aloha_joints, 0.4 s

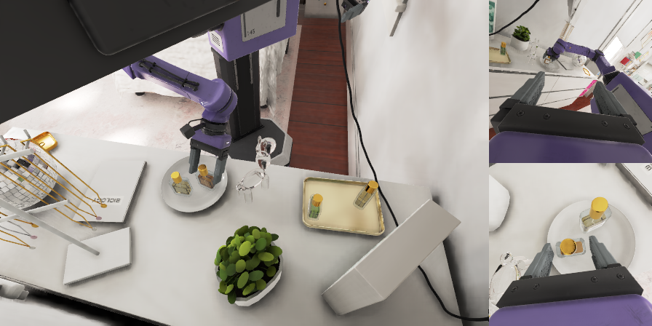R joints 124 73 48 110 30 98 69, 519 -467 66, 29 -50 -82, -86 -50 0, 70. L joints 145 95 45 141 154 46 -61, 347 107 291, 10 -99 -7, -93 -11 35, 94. Torso joints 664. Camera 918 -541 619, -53 27 -80, 53 85 -7
[2.524, 1.664, 0.792, 2.456, 2.695, 0.794, -1.058, 1.00, 2.160, 1.280, 0.831, 1.926, 0.523, 1.711, 1.210, 0.74, 0.664]

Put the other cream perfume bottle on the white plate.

[2.524, 1.664, 0.792, 2.456, 2.695, 0.795, -1.058, 1.00, 2.272, 1.263, 0.851, 2.071, 0.509, 1.870, 1.167, 0.74, 0.664]
